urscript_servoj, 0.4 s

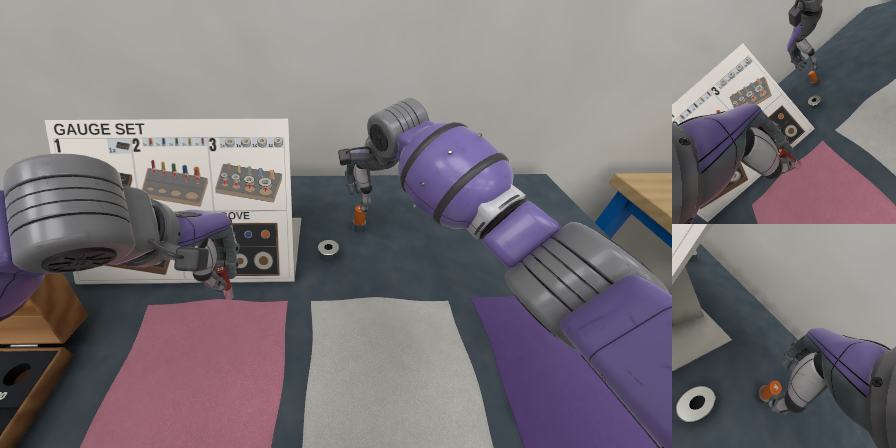R joints 93 11 -51 59 39 -68 19, 703 -48 912, 0 -1 -100, 96 28 0, 48, tips 15 15 124, 21 78 125, 4 78 125, -12 79 122. L joints 93 61 -66 136 -129 82 -118, 450 159 961, 0 -1 -100, -99 16 0, 5, tips 16 -35 124, 22 -57 126, 4 -54 125, -12 -50 122. Torso joints 410. Base. Head 0 41. Camera 178 0 1298, 75 0 -66, 0 -100 0
servoj([1.6270, 0.1979, -0.8835, 1.0278, 0.6805, -1.1928, 0.3328]) # right
rq_move(128) # right
set_thumb([0.015, 0.015, 0.124]) # right
set_index([0.021, 0.078, 0.125]) # right
set_middle([0.004, 0.078, 0.125]) # right
set_ring([-0.012, 0.079, 0.122]) # right
servoj([1.6160, 1.0682, -1.1432, 2.3715, -2.2577, 1.4225, -2.0614]) # left
rq_move(241) # left
set_thumb([0.016, -0.035, 0.124]) # left
set_index([0.022, -0.057, 0.126]) # left
set_middle([0.004, -0.054, 0.125]) # left
set_ring([-0.012, -0.050, 0.122]) # left
set_torso([0.410])
set_base([0.000, 0.000, 0.0000])
set_head([0.0006, 0.7223])

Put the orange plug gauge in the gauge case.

servoj([1.6226, 0.1971, -0.8838, 1.0209, 0.6777, -1.1824, 0.3310]) # right
rq_move(143) # right
set_thumb([0.015, 0.019, 0.124]) # right
set_index([0.021, 0.076, 0.125]) # right
set_middle([0.004, 0.077, 0.125]) # right
set_ring([-0.012, 0.075, 0.122]) # right
servoj([1.6174, 1.0657, -1.1434, 2.3696, -2.2554, 1.4244, -2.0625]) # left
rq_move(255) # left
set_thumb([0.017, -0.044, 0.121]) # left
set_index([0.021, -0.049, 0.123]) # left
set_middle([0.004, -0.052, 0.124]) # left
set_ring([-0.012, -0.051, 0.122]) # left
set_base([0.000, 0.000, 0.0002])
